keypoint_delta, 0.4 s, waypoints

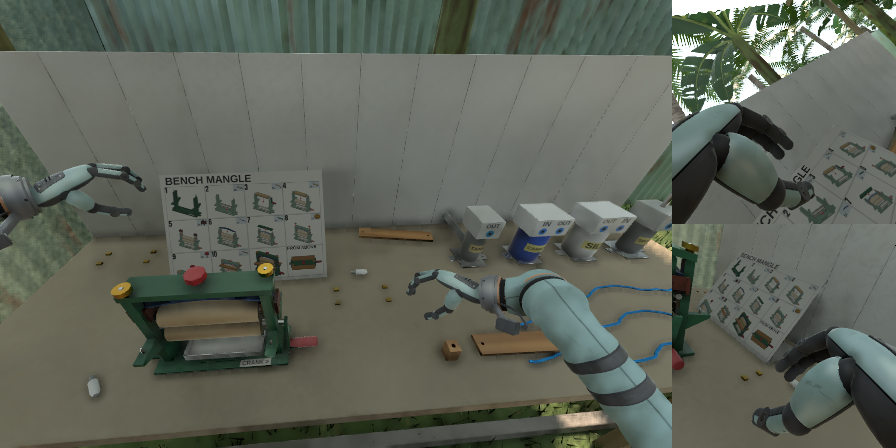R 174 428 327, -58 82 0, -46 -33 82, 41, tips 13 13 104, 18 66 105, 3 66 105. L -368 236 404, 52 71 48, -46 71 -54, 36, tips 13 -15 104, 18 -64 105, 3 -63 105. Base. Camera 578, 1 58 81, 100 -1 0

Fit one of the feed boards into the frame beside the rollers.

R501500500502502497498499504t500500500i500501500m500500500 L501500500502496503498502498t500500500i499500500m500500500 B499376500
